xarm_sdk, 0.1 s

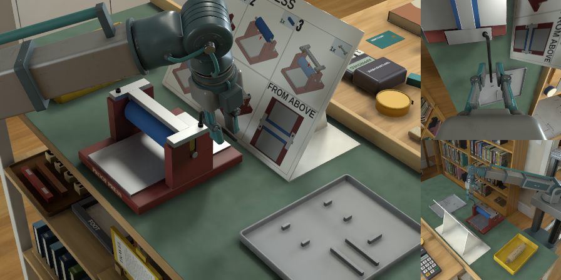R 668 -383 157, 26 12 -96, 97 -4 26, 20. Base. Camera 70 -1090 832, 50 62 -60, 78 -62 0
arm.set_servo_cartesian([668.2, -383.3, 156.7, 164.9, -7.2, 89.8])
arm.set_gripper_position(177)
base.move(0.0, 0.0, 0.0)

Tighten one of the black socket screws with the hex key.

arm.set_servo_cartesian([668.6, -383.8, 156.1, 176.1, -7.3, 89.9])
base.move(0.1, 0.0, 0.0)
